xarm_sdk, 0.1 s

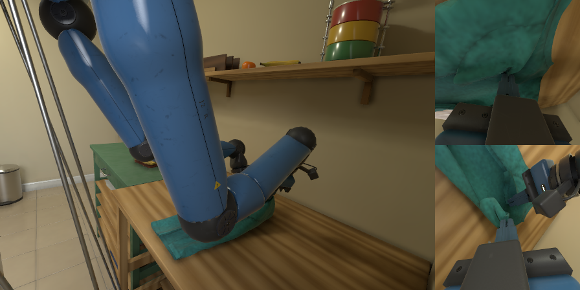R 545 -104 119, 16 44 -89, 52 73 45, 2. L 563 -28 27, 4 -40 -91, 87 -44 23, 2. Base. Camera 6 -446 397, 65 73 -21, 75 -65 8
right.set_servo_cartesian([545.3, -103.8, 119.3, 153.1, -6.4, 148.0])
right.set_gripper_position(22)
left.set_servo_cartesian([562.9, -27.7, 27.0, 165.7, 19.4, 58.4])
left.set_gripper_position(18)
base.move(0.0, 0.0, 0.0)

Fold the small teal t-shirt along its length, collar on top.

right.set_gripper_position(49)
left.set_servo_cartesian([562.2, -34.6, 25.5, 165.0, 20.9, 58.1])
left.set_gripper_position(0)
base.move(-0.1, 0.0, 0.0)
